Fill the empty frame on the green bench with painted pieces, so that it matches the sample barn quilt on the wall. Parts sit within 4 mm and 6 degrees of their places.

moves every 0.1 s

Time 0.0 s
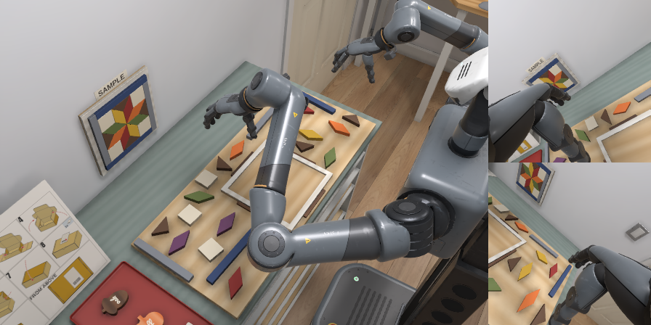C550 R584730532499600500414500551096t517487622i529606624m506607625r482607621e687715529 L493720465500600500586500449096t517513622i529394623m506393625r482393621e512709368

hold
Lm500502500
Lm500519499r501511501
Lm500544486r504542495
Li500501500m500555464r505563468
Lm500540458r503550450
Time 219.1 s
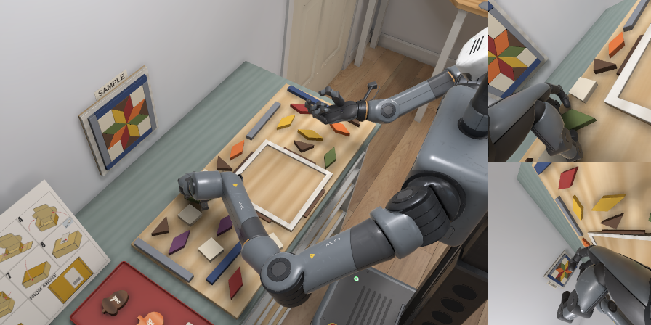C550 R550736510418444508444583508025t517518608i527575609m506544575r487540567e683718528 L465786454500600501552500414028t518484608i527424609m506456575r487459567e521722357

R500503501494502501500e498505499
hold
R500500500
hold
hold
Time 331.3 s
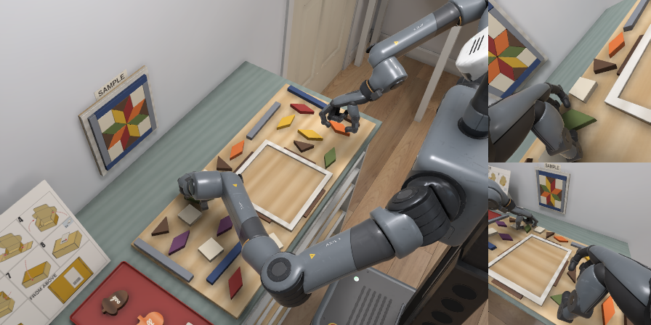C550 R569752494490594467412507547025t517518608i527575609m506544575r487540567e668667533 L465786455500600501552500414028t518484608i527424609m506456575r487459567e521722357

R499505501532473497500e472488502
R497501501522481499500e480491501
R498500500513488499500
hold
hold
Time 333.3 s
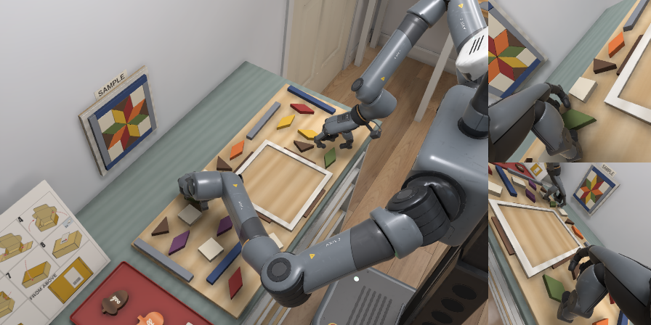C550 R569774495499600501402499518025t517518608i527575609m506544575r487540567e637662533 L465786454500600501552500414028t518484608i527424609m506456575r487459567e521722357

R500493500
R500485501
R501475501
R501468500
R500468500
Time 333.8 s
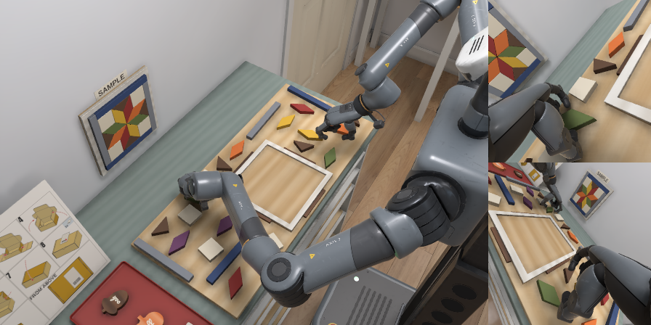C550 R569762496498600501402498518025t517518608i527575609m506544575r487540567e646657532 L465786454500600501552500414028t518484608i527424609m506456575r487459567e521722357

R500472500
R500481500
R500490500
R500496500
hold
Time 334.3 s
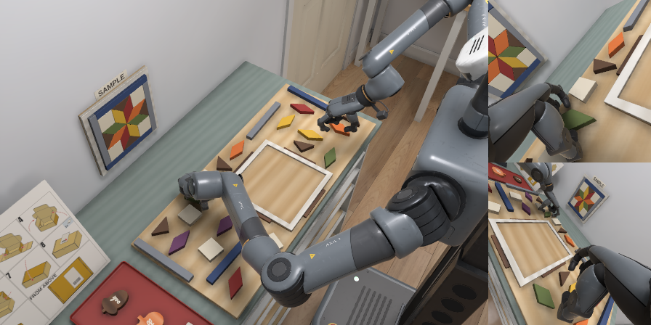C550 R569755495499600501402499518025t517518608i527575609m506544575r487540567e654656531 L465786455500600501552500414028t518484608i527424609m506456575r487459567e521722357

hold
hold
R500500500498502500500
R500499499494505501500
R500498498487510502500
R500496497480515503500
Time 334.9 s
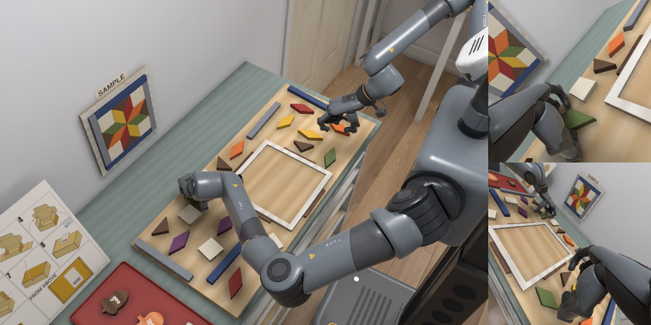C550 R568754494497600492403499526025t517518608i527575609m506544575r487540567e657659532 L465786454500600501552500414028t518484608i527424609m506456575r487459567e521722357

R499493496473520504500e526517503
R495489495466524505500e529520502
R490483495460528508500e533527502
R485477499454531510500e536535501
R482471506450534512500e536540498
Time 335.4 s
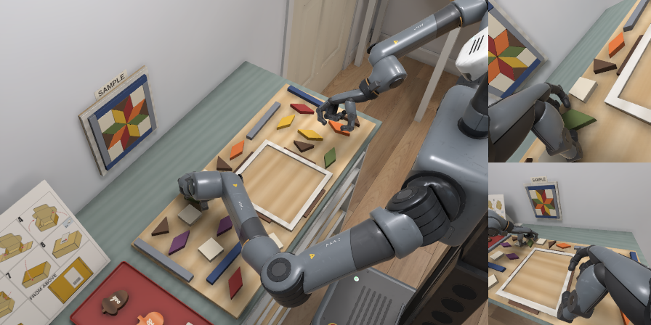C550 R564746491468573439424518562025t517518608i527575609m506544575r487540567e674672533 L465786454500600501552501414028t518484608i527424609m506456575r487459567e521722357

R479467514446535514500e533546496
R480467524443536515500e530550493
R482470534441536516500e526553491
R487478541441535515500
R491489545442533514500
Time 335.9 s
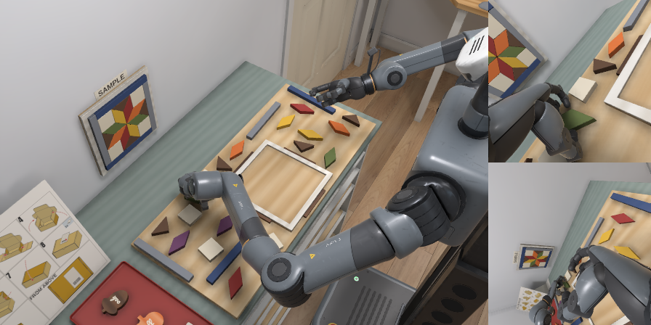C550 R552727506416485447453570554025t517518608i527575609m506544575r487540567e688697529 L465786455500600501552500414028t518484608i527424609m506456575r487459567e521722357

R496502544445530513500e509558482
R499513539448528512500e505556480
R501522531453524509500e500547481
R501527521459520506500e496538484
R500528513466516504500e495531487
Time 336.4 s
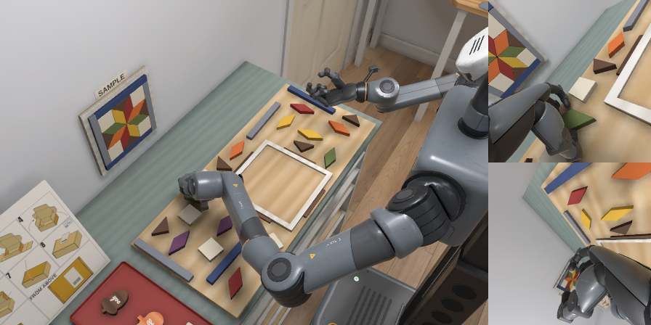C550 R552734527415452524451587500025t517518608i527575609m506544575r487540567e690724519 L465786455500600501552500414028t518484608i527424609m506456575r487459567e521722357

R500525507473512503500e494523489
R500519503481509502500
R500511501490505501500
R500504500496502500500
hold
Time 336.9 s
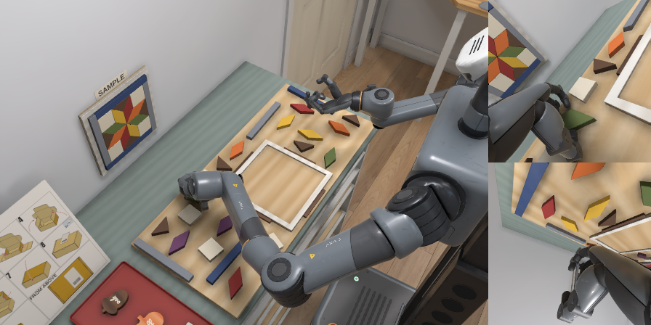C550 R552743530422460549446582481025t517518608i527575609m506544575r487540567e688732515 L465786454500600501552500414028t518484608i527424609m506456575r487459567e521722357

R500499500
hold
hold
R501497500502499500500
R501492501508497499500
R502485501516494498500
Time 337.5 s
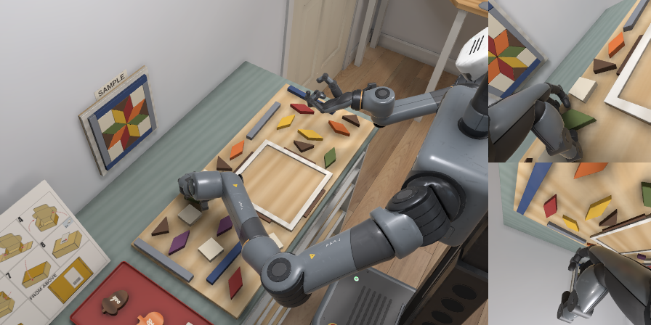C550 R552741530421458545447583485025t517518608i527575609m506544575r487540567e688730516 L465786454500600501552500414028t518484608i527424609m506456575r487459567e521722357

R503479498524490497500
R504474493532486495500e510473508
R504473485540483493500
R503476476546479491500
R503483467551474488500
